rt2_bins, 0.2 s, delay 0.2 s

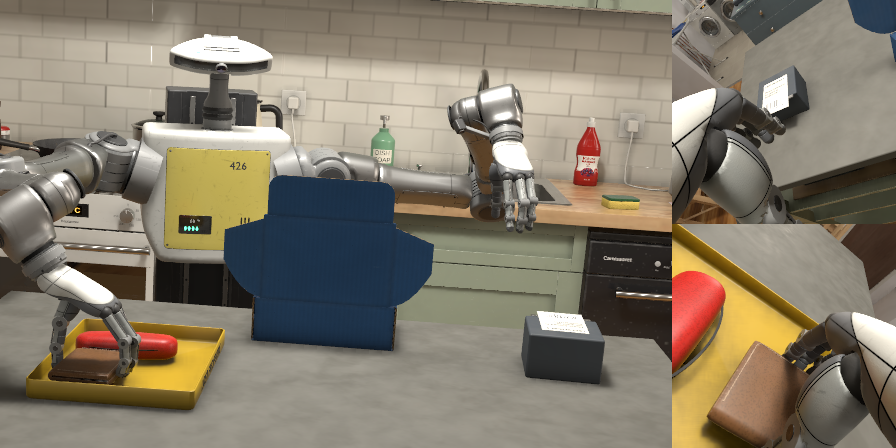R 794 -241 40, 0 0 -100, 31 95 0, 84, tips 11 2 134, 25 103 136, 6 103 136, -11 103 131. L 435 515 195, 0 0 -100, -100 0 0, 104, tips 9 10 133, 25 -112 135, 6 -113 135, -11 -113 131. Base. Camera 2278 -219 559, -96 21 -20, 20 98 6

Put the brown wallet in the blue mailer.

0 106 149 159 114 140 115 84 128 128 128 128 128 128 128 128 128 128 128 128 128 128 128 128 128 128 0 128 128 128 128 128 128 128 128 128 128 128 128 128 128 128
